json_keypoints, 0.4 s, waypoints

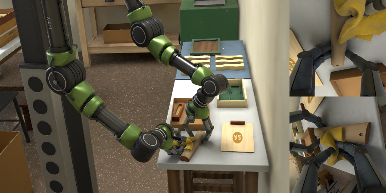R 400 -57 25, 26 66 -70, -2 -72 -69, 0, tips 0 -11 145, 12 3 145, -12 5 146. L 450 33 16, 1 0 -100, -99 17 -1, 29, tips 0 25 144, 12 -22 146, -12 -21 146. Base. Camera 742 -1304 826, -32 85 -42, 95 31 -7
{"right": {"points": [368.1, -136.5, 108.9, 400.0, -50.0, 31.5, 399.6, -64.4, 17.7], "thumb": [0.0, -11.0, 144.8], "index": [11.5, 3.0, 145.4], "middle": [-11.5, 4.7, 145.8]}, "left": {"points": [448.3, 32.7, 135.9, 425.8, 36.8, 15.6, 473.8, 28.5, 16.2], "thumb": [0.0, 24.6, 144.3], "index": [11.5, -21.7, 146.1], "middle": [-11.5, -20.9, 146.1]}, "base": [0.0, 0.0, 0.000]}

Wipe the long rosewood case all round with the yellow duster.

{"right": {"points": [374.7, -98.5, 108.5, 406.8, -11.6, 31.5, 406.4, -26.0, 17.7], "thumb": [0.0, 18.1, 127.4], "index": [11.5, -18.3, 132.9], "middle": [-11.5, -17.3, 133.6]}, "left": {"points": [446.9, 33.2, 132.5, 431.3, 35.9, 12.3, 465.5, 30.0, 12.8], "thumb": [0.0, -3.4, 133.2], "index": [11.5, 2.3, 136.5], "middle": [-11.5, 2.9, 136.1]}, "base": [0.5, -0.3, 0.000]}
